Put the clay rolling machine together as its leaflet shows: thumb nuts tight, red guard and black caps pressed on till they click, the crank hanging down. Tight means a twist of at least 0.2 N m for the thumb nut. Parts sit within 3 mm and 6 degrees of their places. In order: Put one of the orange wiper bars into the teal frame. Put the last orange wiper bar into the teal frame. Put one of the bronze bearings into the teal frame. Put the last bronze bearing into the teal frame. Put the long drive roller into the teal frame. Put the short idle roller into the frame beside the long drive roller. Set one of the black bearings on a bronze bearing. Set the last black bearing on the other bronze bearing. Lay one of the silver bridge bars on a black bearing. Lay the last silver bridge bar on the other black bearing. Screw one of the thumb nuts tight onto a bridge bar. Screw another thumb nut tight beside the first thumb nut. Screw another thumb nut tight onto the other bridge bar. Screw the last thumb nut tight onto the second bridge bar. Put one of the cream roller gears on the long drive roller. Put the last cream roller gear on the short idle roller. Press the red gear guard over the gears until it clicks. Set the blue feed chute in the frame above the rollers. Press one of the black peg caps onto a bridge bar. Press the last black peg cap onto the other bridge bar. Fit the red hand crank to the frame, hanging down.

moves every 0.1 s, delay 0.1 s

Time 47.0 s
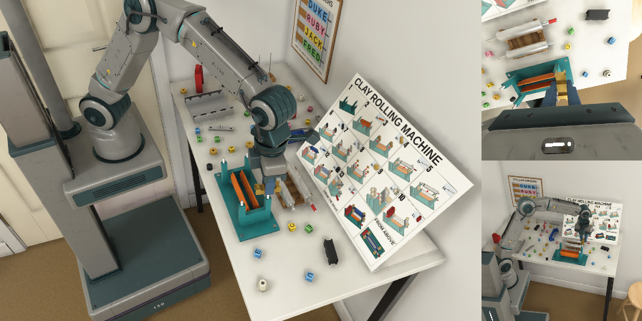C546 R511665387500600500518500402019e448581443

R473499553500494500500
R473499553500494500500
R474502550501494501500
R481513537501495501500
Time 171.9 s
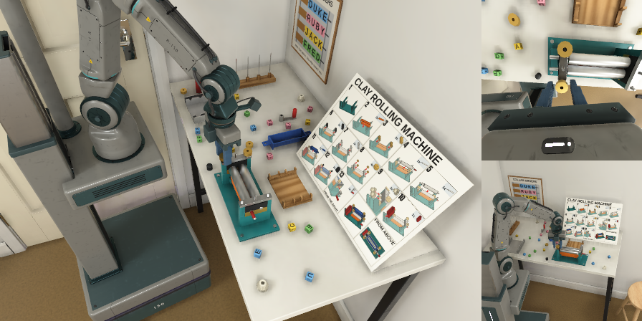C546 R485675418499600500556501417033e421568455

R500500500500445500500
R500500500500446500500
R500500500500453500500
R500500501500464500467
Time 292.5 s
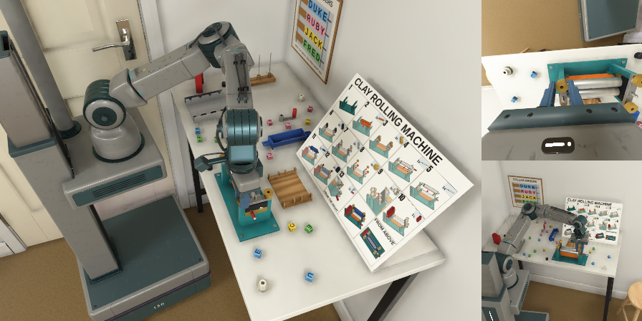C546 R498675383501600500468500595024e484619470

R500501500500514500500
R500501500500514500500
R500501500500513500500
R500501500500513500500e504508500
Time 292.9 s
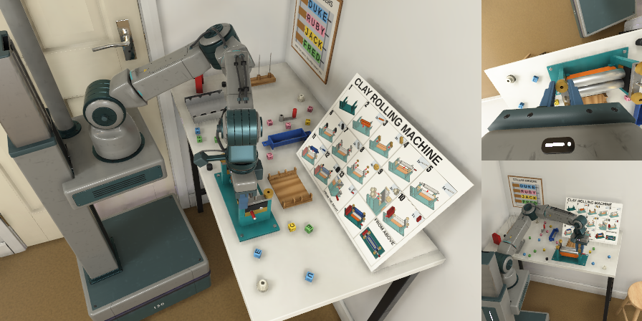C546 R498675383500600500485500599024e485620470

R500501500500514500500
R500501500500514500500
R500501500500511500500
R500500500500498500500
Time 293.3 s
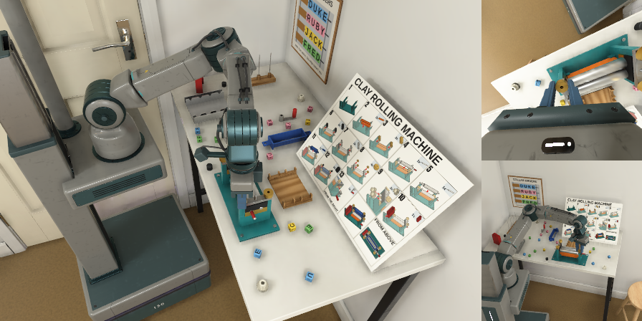C546 R498675383500600500502500600024e486622470

R500500500500494500500
hold
hold
hold
R500500500500500500515
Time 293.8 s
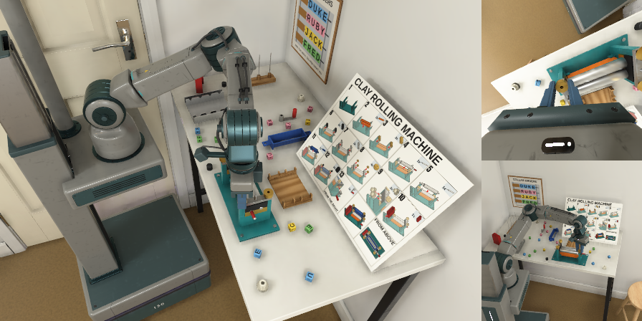C546 R498675383500600500500500600024e486622470

R500500500500500500509
hold
hold
R500498500
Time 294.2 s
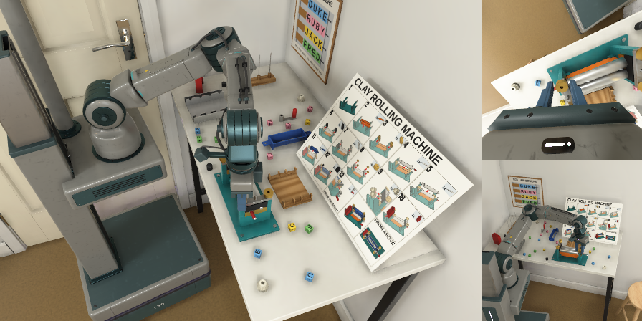C546 R498675383500600500500500600033e486622470

R500492500
R500487500
R499487500
R499490500
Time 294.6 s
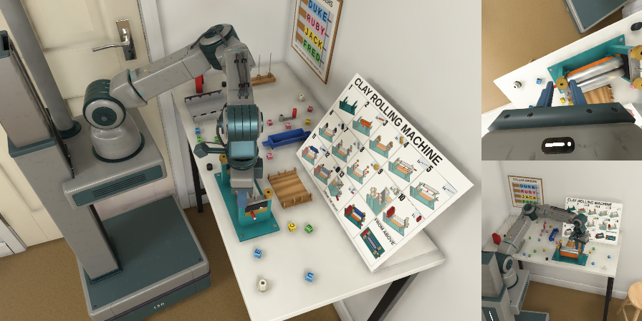C546 R498671383500600500500500600033e485620470

R500495500
hold
hold
R502492495504494498497e498494487
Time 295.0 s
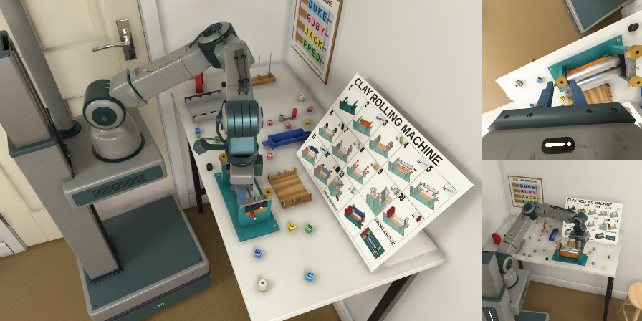C546 R498669383500600500500500600033e484619469

R504485487508488494500e494485471
R507486471511483491500e491483450
R511493459512479489500e485482431
R514498451513477486500e477485419
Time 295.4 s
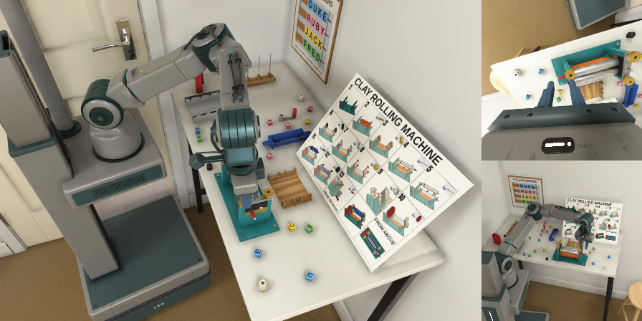C546 R500664374508599513480489597030e482614457

R513500449513477484500e468490414
R513507451512476481500e464502413
R513516454511476478500e462517415
R511530463511476476500e465532424
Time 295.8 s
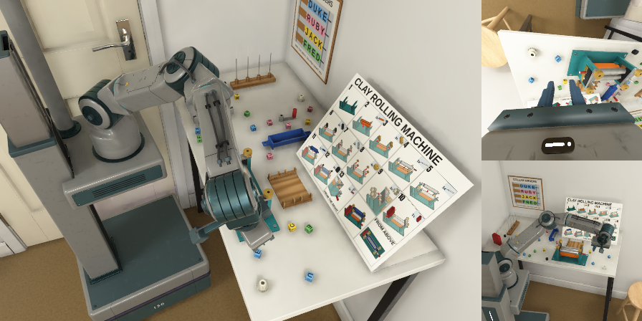C546 R506666353522590537444481581030e471611421

R508540473510478475500e471542436
R507542483508482477500
R505538489506486481500
R503529494503492488500
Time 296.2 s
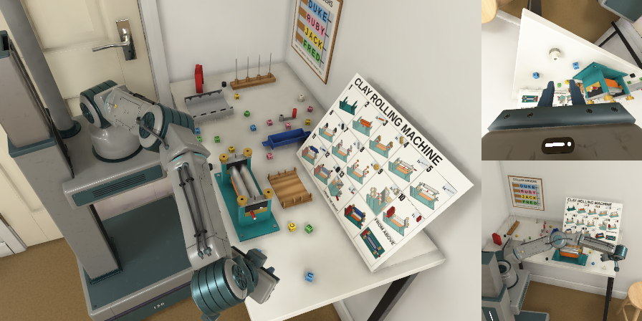C546 R510682343535574557418495557030e459627393

R500520497
R500509500
hold
hold
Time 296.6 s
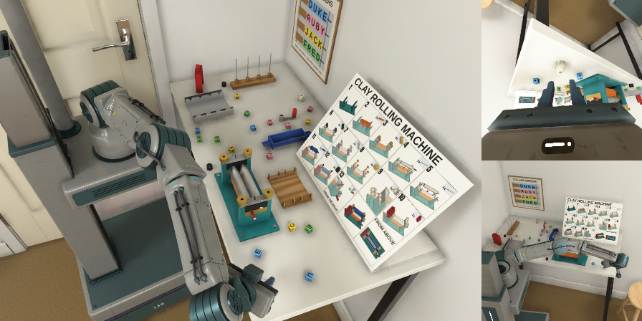C546 R510689342538571560416500554030e456636388

hold
R500509500
R500517500
R500518501
R500513501
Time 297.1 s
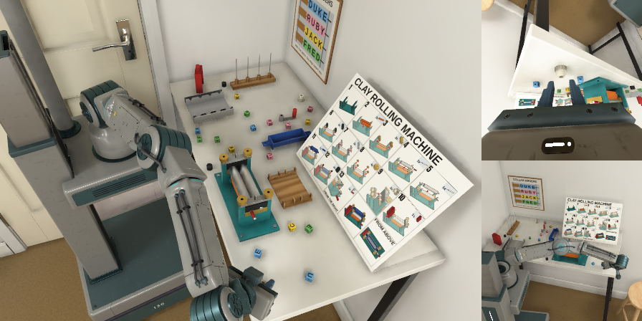C546 R510693342538571560416499554030e457637388

R500507500
R500504499
hold
hold
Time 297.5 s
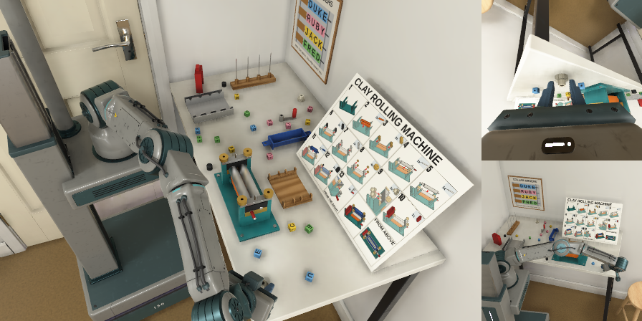C546 R510697342538571560416500554030e457639388

R500499501500500500470
hold
R500500500
hold
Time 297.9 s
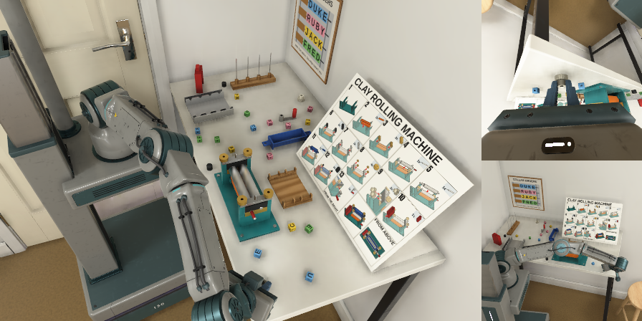C546 R510697342538571560416500554015e457639388

hold
hold
R500491501
R500481503
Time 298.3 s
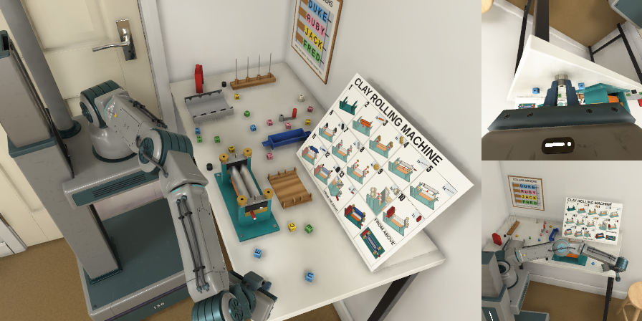C546 R510697342538571560416499554015e457639388

R501472514
R501467525
R502461535
R502458540e503447537
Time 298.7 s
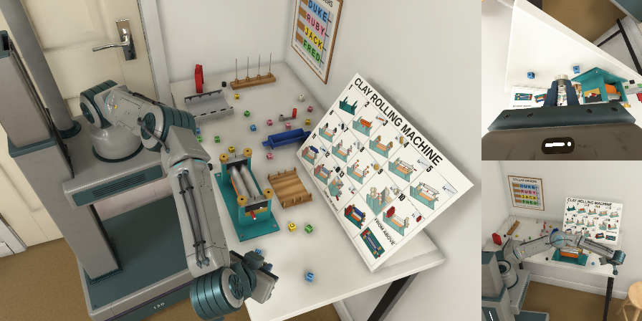C546 R510684349538571559416500554015e459628394

R502457543e499449538
R502457543e497454540
R501460545e495458541
R500465546498499500500
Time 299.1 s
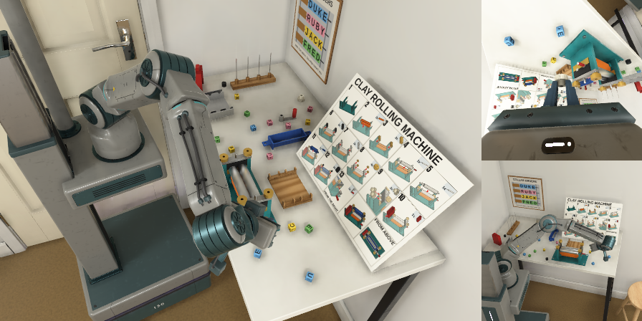C546 R511666367538571559416500554015e460606411

R497478542485494500500
R495491535470488501500
R494499534463484503500
R492501536461482505500
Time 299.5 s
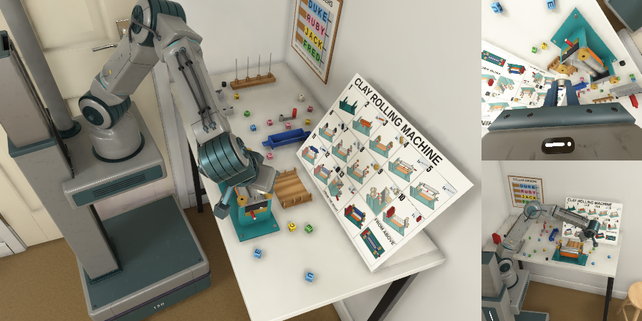C546 R510659385532585541410514542015e454587433

R490504539462481508500e459467559
R489506541463480511500e452472544
R489507540465480514500e460481536
R490506539466480517500
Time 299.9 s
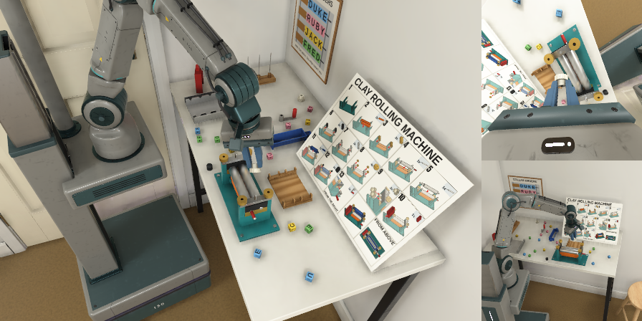C546 R505661401515599496401515505015e437573457

R491506538467480520500
R491505536468481522500
R490504535470482525500
R490503536471484528500
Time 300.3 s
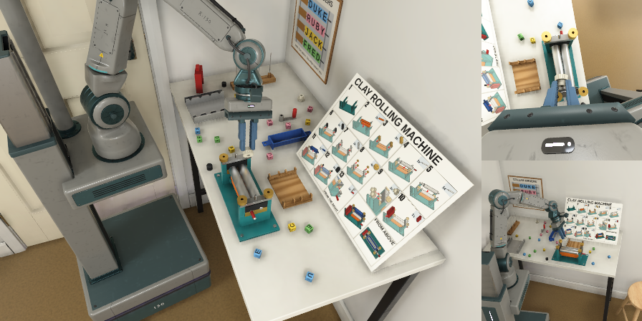C546 R500663417495588452405481475015e430571473

R488505535472487531500
R486509533475489531500
R483520528481492524500
R479530521488496516500
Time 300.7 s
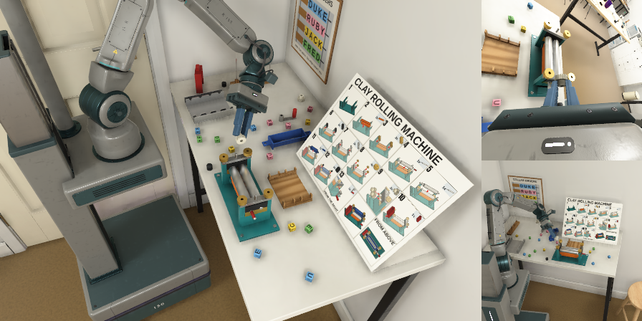C546 R495666432476556421429434475015e438581495

R476538512495499508500
R477540503499500503500
R486528494
R496514490
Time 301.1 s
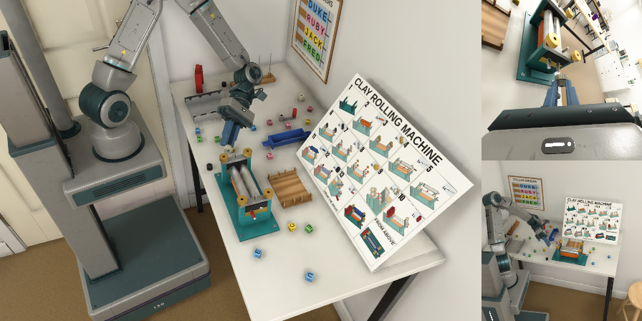C546 R485682435472546416438425479015e444591507

R501504492
hold
hold
hold
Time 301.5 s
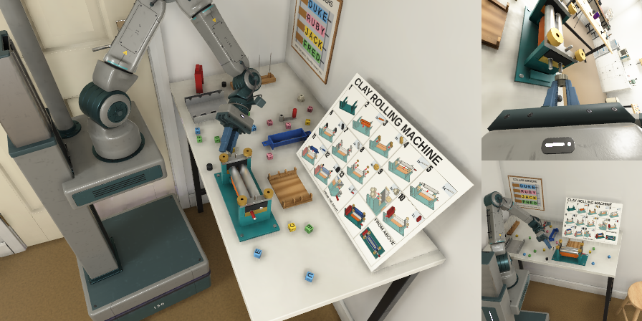C546 R485683433472547416437425479015e446592507

hold
R501500498
R502501497
R502501496
R502500495
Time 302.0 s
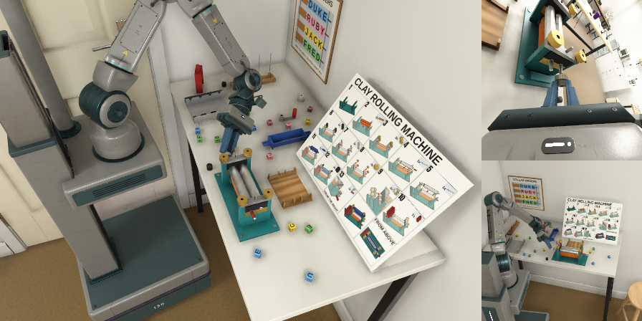C546 R486684432472547416437425479015e447593507

R502499495500499499500
R502500495
R501500495
R502500495
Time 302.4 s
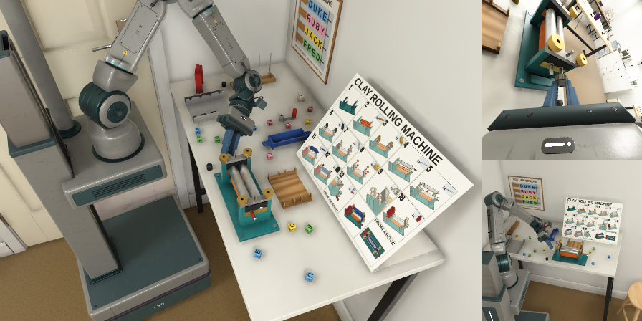C546 R487684430474547416437426478015e447593507

R502500495
R501500495
R501500495
R501500495
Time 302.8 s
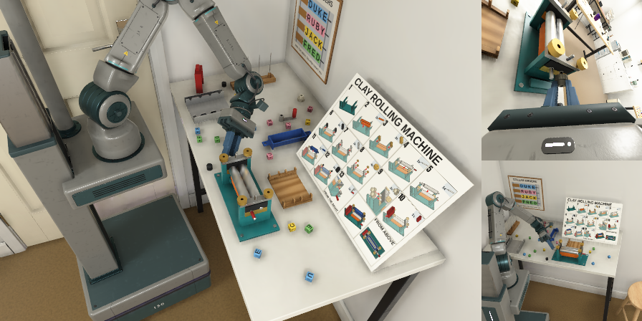C546 R487684428473547416437426478015e448593506

R502500495
R502500496
R501500497
hold
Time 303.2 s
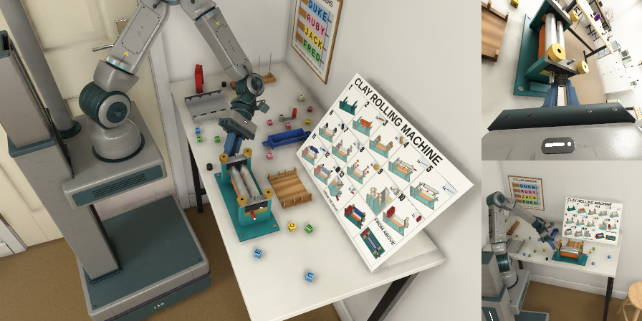C546 R488684426473547416437426478015e449593506

hold
hold
R500500500500500500514
R500500500500500500507
hold
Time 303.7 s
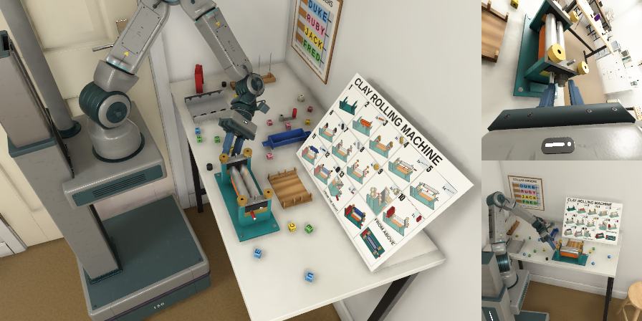C546 R488684426474547416437426478029e449593505

hold
R501498503
R503495510
R504493513
